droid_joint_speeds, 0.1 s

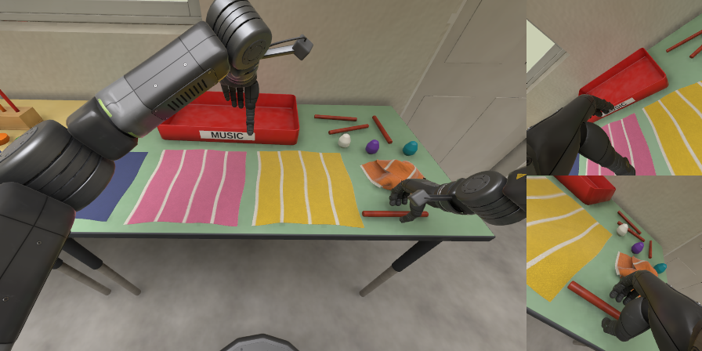R joints -18 135 -25 124 -2 -18 139, 406 -432 35, 0 0 -100, 99 -14 0, 37, tips 15 21 124, 21 73 125, 4 73 126, -12 74 122, -28 76 109. L joints 97 3 -65 74 48 -98 60, 595 -49 233, 0 0 -100, -100 0 0, 96, tips 15 12 123, 21 -106 124, 4 -106 125, -13 -107 122, -28 -104 102. Torso joints 206. Base. Head -9 40. Camera 141 -14 512, 67 -11 -73, -15 -99 2

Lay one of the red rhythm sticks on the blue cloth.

[-0.03, -0.08, 0.00, -0.01, -0.03, -0.04, -0.04, 0.61, 0.000, 0.000, 0.000, 0.000, 0.000, 0.000, 0.000, 0.000, 0.000, 0.000, 0.000, 0.000, 0.000, 0.000, 0.000, 0.00, 0.00, 0.00, 0.00, 0.00, 0.00, 0.00, 0.00, 0.000, 0.000, 0.000, 0.000, 0.000, 0.000, 0.000, 0.000, 0.000, 0.000, 0.000, 0.000, 0.000, 0.000, 0.000, 0.000, 0.000, 0.000, 0.00, 0.00, 0.00]
